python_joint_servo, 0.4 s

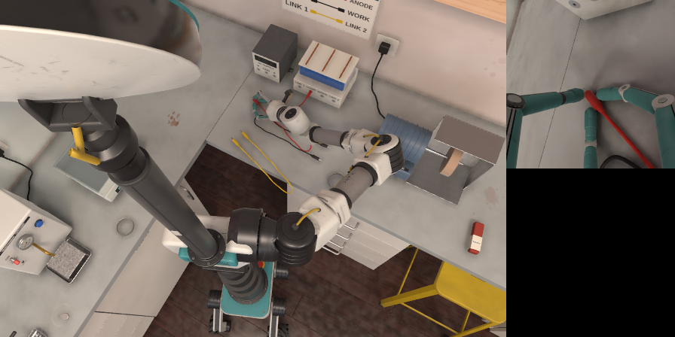R joints 75 42 -117 93 -19 -13 -78, 673 -13 917, 59 58 -56, -41 -39 -83, 18, tips 0 -15 200, 13 7 200, -13 8 199. Torso joints 450. Base. Camera -176 -207 2282, 37 12 -92, 11 -99 -8
arm.servo_j([1.313, 0.736, -2.050, 1.631, -0.337, -0.218, -1.362])
arm.gripper.move(0.018)
arm.move_thumb(0.000, -0.015, 0.200)
arm.move_index(0.013, 0.007, 0.200)
arm.move_middle(-0.013, 0.008, 0.199)
torso.move(0.450)
base.move(0.000, 0.000, 0.000)

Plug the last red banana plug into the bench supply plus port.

arm.servo_j([1.304, 0.729, -2.049, 1.627, -0.342, -0.237, -1.362])
arm.move_thumb(0.000, -0.016, 0.199)
